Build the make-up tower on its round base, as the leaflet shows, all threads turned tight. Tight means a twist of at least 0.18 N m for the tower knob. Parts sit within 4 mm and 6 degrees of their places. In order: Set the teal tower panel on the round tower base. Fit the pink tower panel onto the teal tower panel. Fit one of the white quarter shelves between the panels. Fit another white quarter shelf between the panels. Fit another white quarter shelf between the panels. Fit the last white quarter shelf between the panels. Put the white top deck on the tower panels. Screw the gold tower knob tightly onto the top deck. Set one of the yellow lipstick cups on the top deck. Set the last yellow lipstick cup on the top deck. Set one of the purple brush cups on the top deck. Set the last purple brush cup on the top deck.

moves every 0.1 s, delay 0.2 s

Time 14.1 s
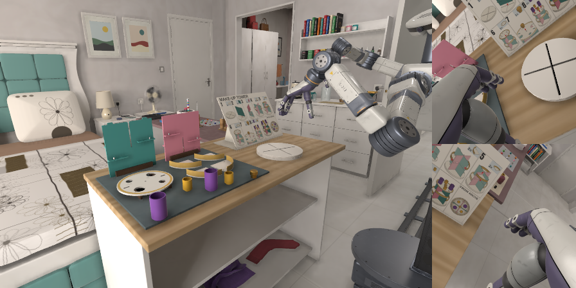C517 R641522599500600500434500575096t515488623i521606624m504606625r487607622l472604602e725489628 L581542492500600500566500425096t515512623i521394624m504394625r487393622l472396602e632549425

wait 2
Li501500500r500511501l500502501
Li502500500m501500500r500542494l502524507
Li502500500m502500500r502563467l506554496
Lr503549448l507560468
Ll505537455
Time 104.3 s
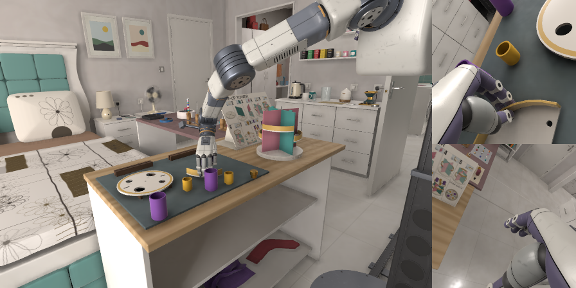C517 R682463561500600500448500586096t515488623i521606624m504606625r487607622l472604602e761459516 L486590463500600500506500600000t515458624i524446625m506446625r490460564l479461558e513497427

L501484500r500500497l500500498
L500489501
Li498510496m500508496r500499497l500500498
L500499500
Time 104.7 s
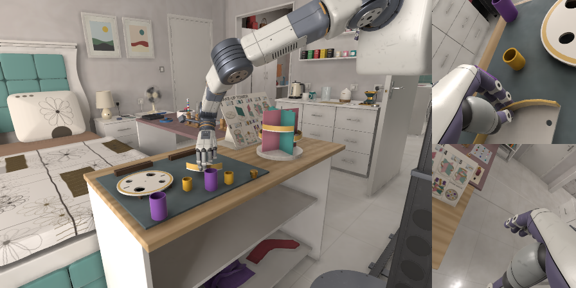C517 R682463561500600500448500586096t515488623i521606624m504606625r487607622l472604602e761459516 L486584463500600500506500600000t514458624i523446625m506446625r490460560l479460555e511493425

Lr500499497l500499498
hold
L500495500500503500500
L501486500500507500500r499499499l500499499
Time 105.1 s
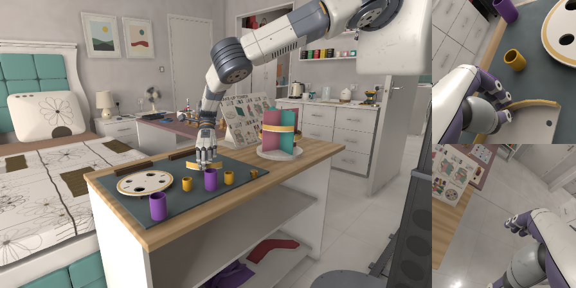C517 R682463561500600500448500586096t515488623i521606624m504606625r487607622l472604602e761459516 L486584463500600500506500600000t514458624i523446625m506446625r490459557l479460552e511492424

L503474502500513500500
L506463506500519500500
L510456512501524500500
L516452517501527500500
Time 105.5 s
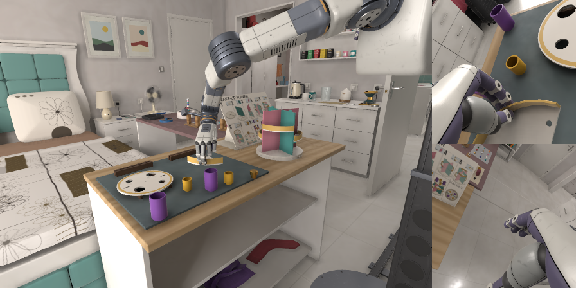C517 R682463561500600500448500586096t515488623i521606624m504606625r487607622l472604602e761459516 L487577464500600500518500598000t514458624i523446625m506446625r490458556l478459551e510490421

L522454523500529500500e494479495
L527457529500530500500
L530462533500530500500
L532467535500529500500
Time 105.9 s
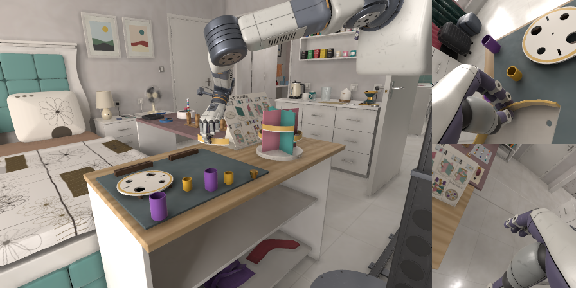C517 R682463561500600500448500586096t515488623i521606624m504606625r487607622l472604602e761459516 L494558471500600501554499584000t514458624i523446625m506446625r490458556l478459551e507481416

L534471537500530500500
L536475538500530499500e500493524
L537477540500530499500e501492528
L538480541500530500500
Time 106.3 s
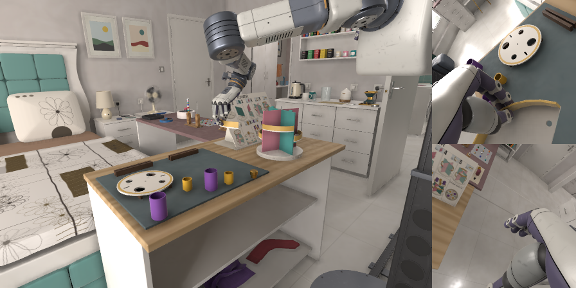C517 R682463561500600500448500586096t515488623i521606624m504606625r487607622l472604602e761459516 L507545485500600501583499555000t514458624i523446625m506446625r490458556l478459551e506477421

L538483541500530500500
L539485541500530500500
L539486542500529499500e507495533
L540487542500530499500e508494533
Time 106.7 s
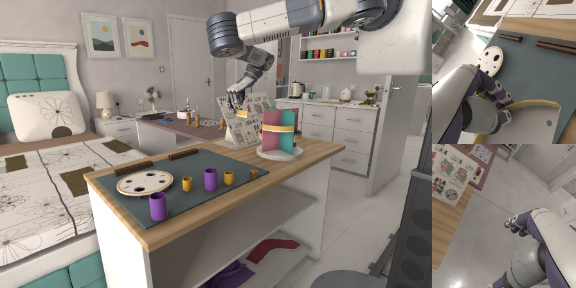C517 R682463561500600500448500586096t515488623i521606624m504606625r487607622l472604602e761459516 L522537502501600500599499516000t514458624i523446625m506446625r490458556l478459551e507475433

L539489542500529499500e509493532
L539491542500529500500e510494531
L539491543501530500500e512494531
L539492542501530499500e512494528
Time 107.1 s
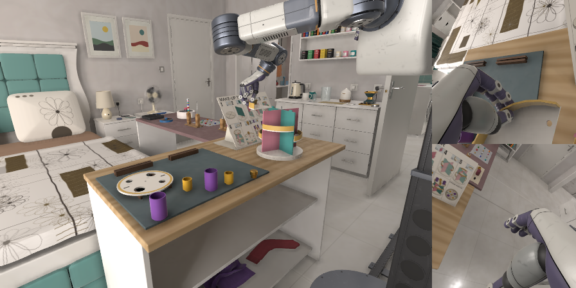C517 R682463561500600500448500586096t515488623i521606624m504606625r487607622l472604602e761459516 L538532519501600499597499475000t514458624i523446625m506446625r490458556l478459551e510473446

L540493542500530499500e514494529
L540494543500530499500e515495528
L540496543500530500500e517497528
L540498543501530500500e518498527
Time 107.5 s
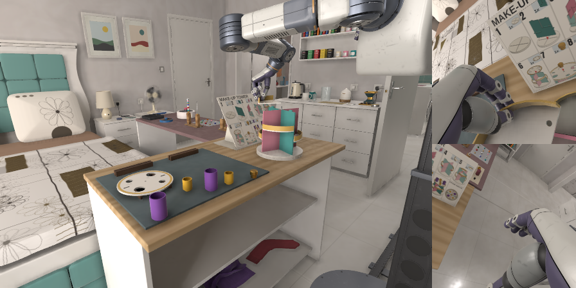C517 R682463561500600500448500586096t515488623i521606624m504606625r487607622l472604602e761459516 L554529536501600498578498438000t514458624i523446625m506446625r490458556l478459551e516471459

L540500543501529499500e520500527
L539503542500529499500e521501526
L540506543500530499500t503483493r500499499e524502527
L540510542500530499500e526506526
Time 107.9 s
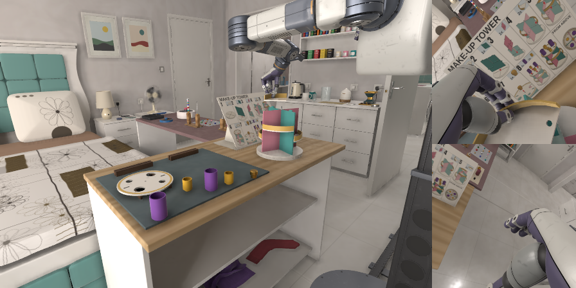C517 R682463561500600500448500586096t515488623i521606624m504606625r487607622l472604602e761459516 L570529553500600498547498412000t514458624i523446625m506446625r490458556l478459551e523470470

L538516541500529499500e528509525
L536523539500530500500e531513524
L530533534501530500500e531518521
L524542527501529499500e529524515
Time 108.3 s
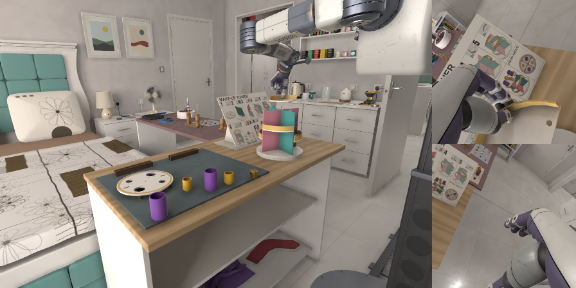C517 R682463561500600500448500586096t515488623i521606624m504606625r487607622l472604602e761459516 L586534569499600497507497400000t515458624i523446625m506446625r490457556l478459551e534471481

L512545511500525499500e518526505
L499540490500518499500e499522493
L489531475501510499500
L485520467501504500500
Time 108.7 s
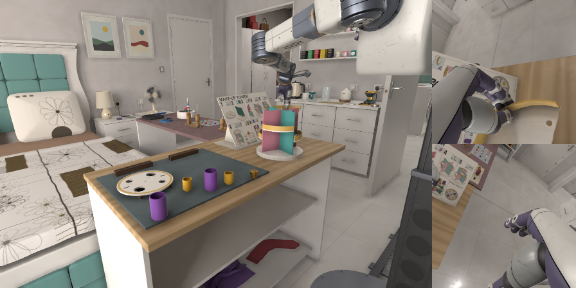C517 R683463562500600500448500586096t515488623i521606624m504606625r487607622l472604602e761459516 L595549578498600497469497405000t515458624i523446625m506446625r490457556l478459551e545479488

L487510470500501500500
L490505477
L495503487
L498502495
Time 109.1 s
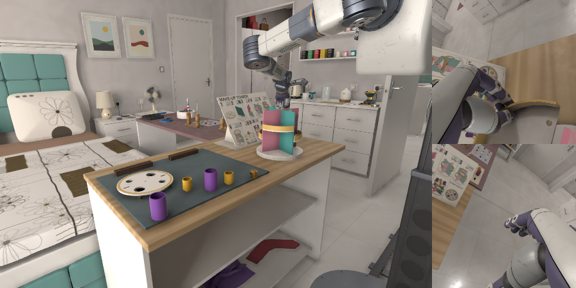C517 R682463561500600500448500586096t515488623i521606624m504606625r487607622l472604602e761459516 L589556566498600498463498407000t515458624i523446625m506446625r490457556l478459551e537484480

hold
hold
hold
L498500496500501499500
L497501493
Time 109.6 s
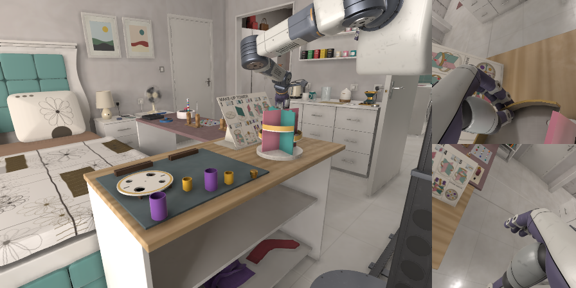C517 R683463561500600500448500586096t515488623i521606624m504606625r487607622l472604602e761459516 L589557564498600498463497407000t515458624i523446625m506446625r490457556l478459551e535484478

L496502492
L497503493
L498503496
L500503498
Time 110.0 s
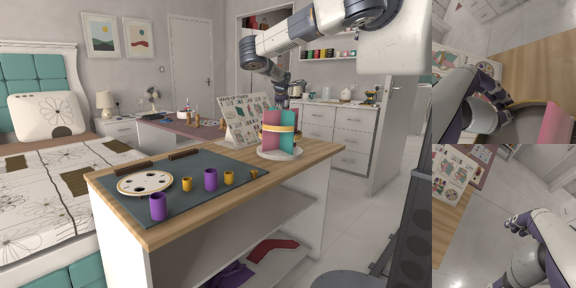C517 R682463561500600500448500586096t515488623i521606624m504606625r487607622l472604602e761459516 L588557562499600498463498407000t515458624i523446625m506446625r490457556l478459551e533485476

L500503500
L500504500
L500504500
L500504500
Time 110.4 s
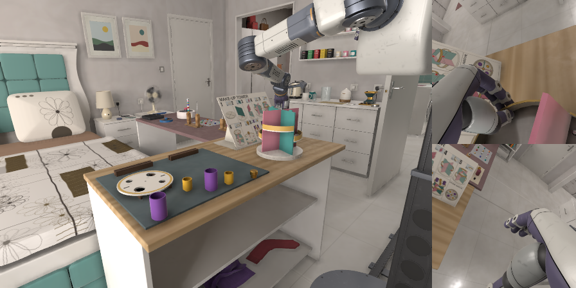C517 R682463561500600500448500586096t515488623i521606624m504606625r487607622l472604602e761459516 L587559561499600498463498407000t515458624i523446625m506446625r490457556l478459551e532485475

L500503500
L500502500
L500501500
hold
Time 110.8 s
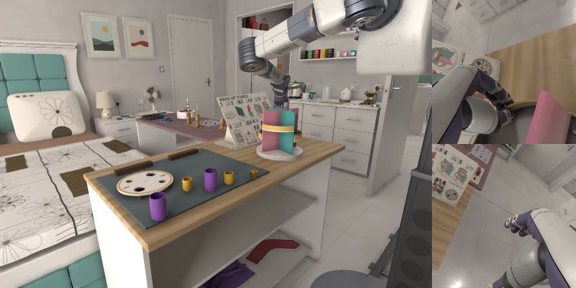C517 R682463561500600500448500586096t515488623i521606624m504606625r487607622l472604602e761459516 L587560561499600498463498407000t515458624i523446625m506446625r490457556l478459551e533486475

hold
Lt502487495i499507497m499507497
Lt501496499i500502499m500502499
Lt500501500i500499500m500499500
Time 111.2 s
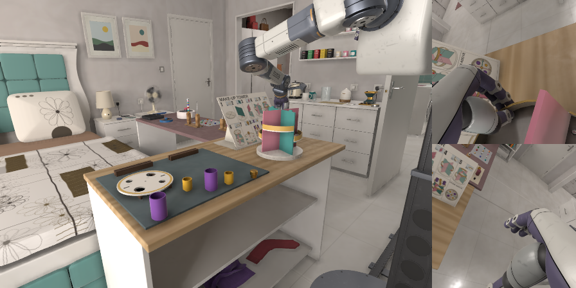C517 R682463561500600500448500586096t515488623i521606624m504606625r487607622l472604602e761459516 L587561561499600498463498407000t515458624i523446625m506446625r490457556l478459551e533486475

Lt500503500i500497500m500497500
Lt500504500i500495500m500495500
Lt500513500i500489500m500488500r500501504l500501502
Lt500511500i500491500m500491500r500501503l501502505
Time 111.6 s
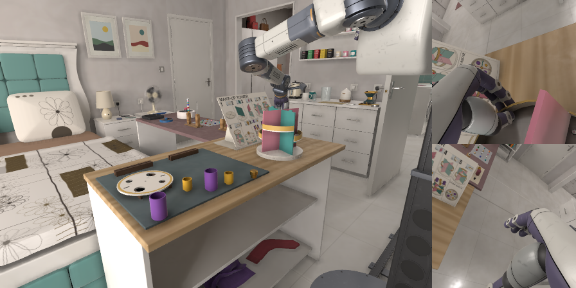C517 R682463561500600500448500586096t515488623i521606624m504606625r487607622l472604602e761459516 L587561561499600498463498407002t515461624i523444625m506444625r490457556l478459551e533486475

Lt500507500m500495500r500502506l500501504
Lr500501504
Ll500500502
L500499500r500500502
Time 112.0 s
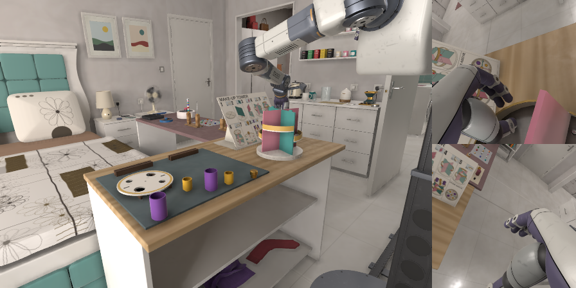C517 R682463561500600500448500586096t515488623i521606624m504606625r487607622l472604602e761459516 L587561561499600498463498407023t515472624i523434625m506434625r490459561l478460555e533486475

L500491500r500500502l501500502
L501481502r500500502e497487503
L507478515r500500502l501500502
L511478525500499500500t500506500i500494500m500494500r500500502
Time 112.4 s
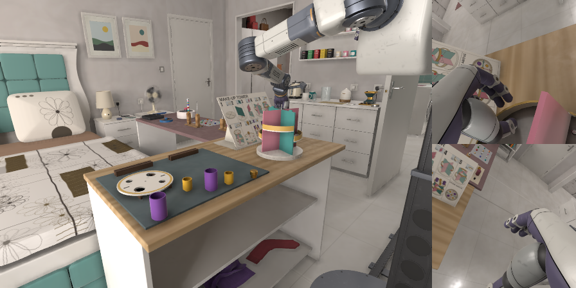C517 R682463561500600500448500586096t515488623i521606624m504606625r487607622l472604602e761459516 L587558561499600498463498407023t515472625i523434625m506434625r490459564l478460558e532486475

L506469520500495500500t500518500i500482500m500482500
L493457506500489500500t500528500i500472500m500473501l500501501
L476455486501486500500t501533499i500468499m500467500e475474484
L462463471501485500500e465477470
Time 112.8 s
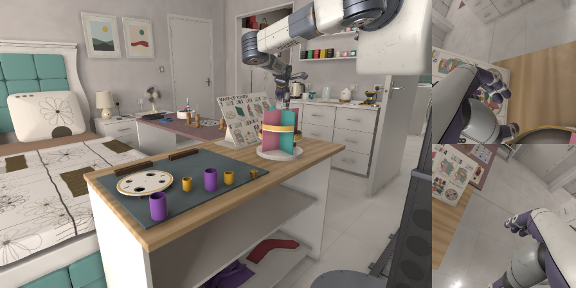C517 R683463562500600500448500586096t515488623i521606624m504606625r487607622l472604602e761459516 L589547568499600498467497406047t515484625i524422626m506422625r490459566l479460559e535480480

L454474463500484500500i500490498e464483463
L451484462500484500500t500503499e466489458
L450491462500484500500
L449496461499484500500
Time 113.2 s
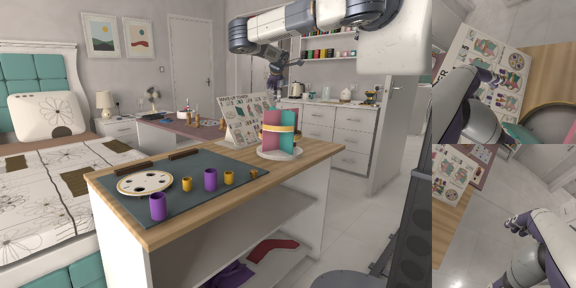C517 R682463561500600500448500586096t515488623i521606624m504606625r487607622l472604602e761459516 L574533557500600499488499401096t515511623i524396625m506394625r490460566l478461560e523472470

L449500460499484500500
L448503459500484500500e479498449
L448505459500484500500e483497450
L449506460500484500500e487498451
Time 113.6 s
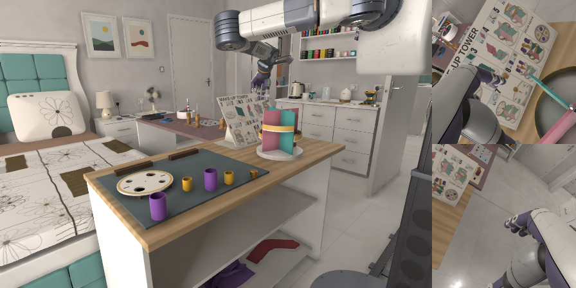C517 R683463561500600500448500586096t515488623i521606624m504606625r487607622l472604602e761459516 L554532541500600499511499401096t515512623i523397625m506394625r490460566l478461560e512470451

L450508461499484500500e490499451
L450509461499485500500e493498452
L449509461500484500500e496498453
L449511460500484500500e499499456
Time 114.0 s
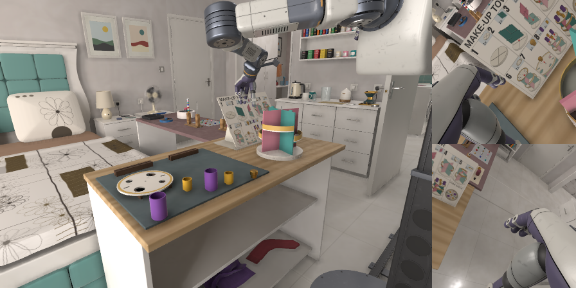C517 R682463561500600500448500586096t515488623i521606624m504606625r487607622l472604602e761459516 L533534525500600499532499405096t515512623i523397625m506394625r490459566l478461560e506469431

L449511461500484500500e501498458
L449512461500484500500e503497462
L449512461500484500500e504496465
L449513461500484501500
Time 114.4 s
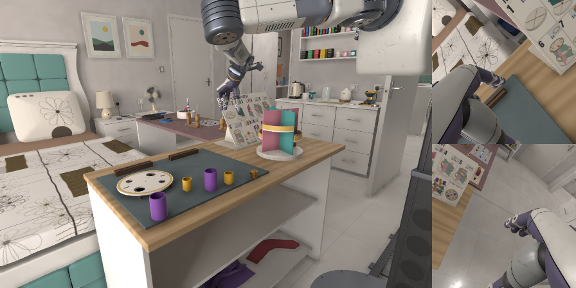C517 R682463561500600500448500586096t515488623i521606624m504606625r487607622l472604602e761459516 L513538509501600499552499415096t515512623i523397625m506394625r490460566l478461560e505469412

L450514462500484501500
L451514461500484500500
L450515461500484500500
L450516461500484500500
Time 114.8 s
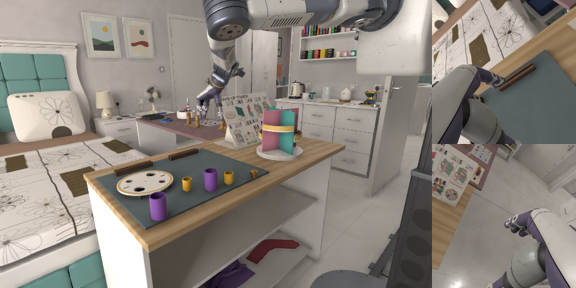C517 R683463561500600500448500586096t515488623i521606624m504606625r487607622l472604602e761459516 L492544494501600500570499429096t515512623i523397625m506394625r490460566l478461560e507467399

L451517462500484501500
L451518462500484501500
L451520462500484500500
L451521462500484500500e500500500
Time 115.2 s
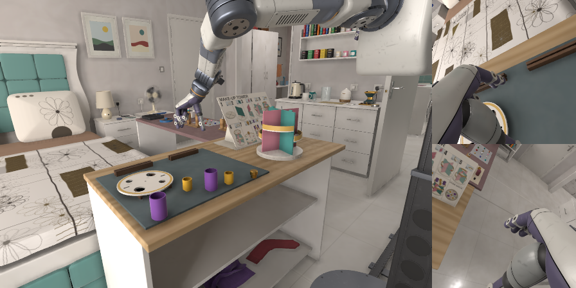C517 R682463561500600500448500586096t515488623i521606624m504606625r487607622l472604602e761459516 L472550478501600500584500446096t515512623i524397625m506394625r490460566l478461560e509467391

L452524463500484501500
L453526465500484501500
L456531466499484500500
L459533469500485501500
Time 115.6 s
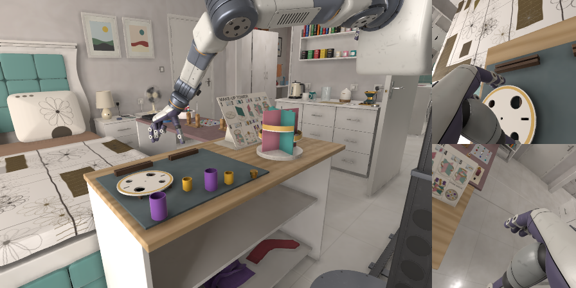C517 R682463561500600500448500586096t515488623i521606624m504606625r487607622l472604602e761459516 L452559463501600501594500466096t515512623i524397625m506394625r490459566l478461560e509468391

L467534475500487501500
L476534481500488501500
L486530489500491501500
L493525495499493501500
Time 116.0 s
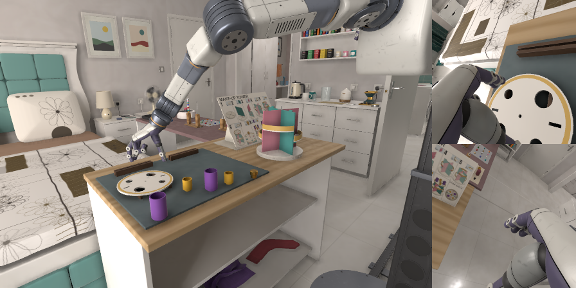C517 R682463561500600500448500586096t515488623i521606624m504606625r487607622l472604602e761459516 L437573451501600501599500486096t515512623i524397625m506394625r490459566l478461560e508474398

L498514498
L500505500
L500500500500500500500
hold
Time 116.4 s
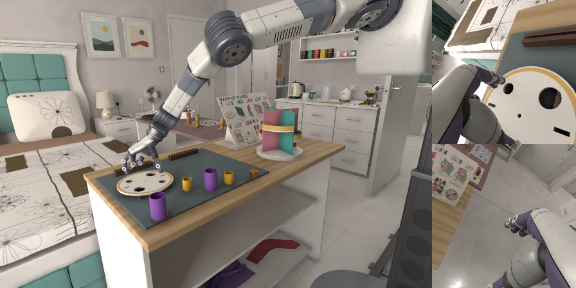C517 R682463561500600500448500586096t515488623i521606624m504606625r487607622l472604602e761459516 L434581449500600500600500494096t515512623i524396625m506394625r490460566l478461560e508481405

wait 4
Lm500503500
Li497498499m499520498
Li494498499m498547483
Li493498499m500555459
